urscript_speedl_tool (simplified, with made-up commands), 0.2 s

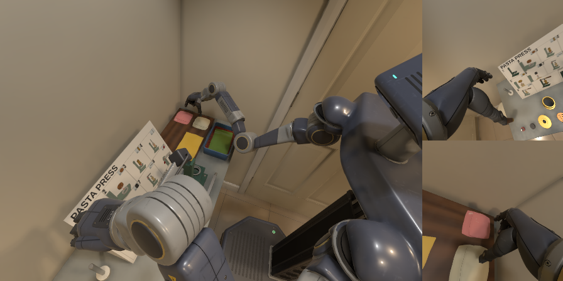R -16 739 883, -5 100 5, -80 -7 59, 65, tips 15 -8 124, 15 101 125, 6 43 74, -10 40 66, -21 39 59. L -123 417 121, -1 100 0, 97 0 -26, 96, tips 15 12 123, 21 -106 124, 4 -106 125, -13 -107 122, -28 -104 102. Base. Camera 1603, 9 74 66, 99 -12 0

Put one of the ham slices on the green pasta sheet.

right: speedl(in_tool([-0.009, 0.115, 0.066, 0.08, -0.17, -0.60]), a=5)
right: rq_move(83)
right: set_thumb([0.000, 0.000, 0.000])
right: set_index([0.000, 0.000, 0.000])
right: set_middle([0.000, 0.000, 0.000])
right: set_ring([0.000, 0.000, 0.000])
right: set_little([0.000, 0.000, 0.000])
left: speedl(in_tool([0.000, 0.000, 0.000, 0.00, 0.00, 0.00]), a=5)
left: rq_move(0)
left: set_thumb([0.000, 0.000, 0.000])
left: set_index([0.000, 0.000, 0.000])
left: set_middle([0.000, 0.000, 0.000])
left: set_ring([0.000, 0.000, 0.000])
left: set_little([0.000, 0.000, 0.000])
set_base([0.000, 0.000, 0.00])
